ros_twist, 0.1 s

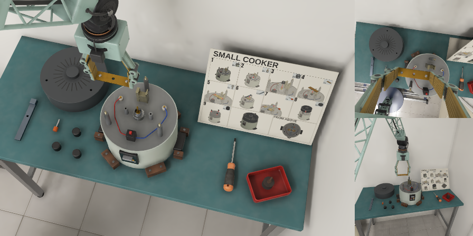R 768 -332 1056, 1 1 -100, 0 -100 -1, 109. Base. Camera 168 -679 2141, 43 10 -90, 24 -97 0

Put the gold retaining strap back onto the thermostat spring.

twist: {linear: {x: -0.102, y: -0.205, z: -0.028}, angular: {x: 0.00, y: 0.00, z: 0.00}}
gripper: {position: 0.099}
cmd_vel: {linear: {x: 0.000, y: 0.000}, angular: {z: 0.00}}
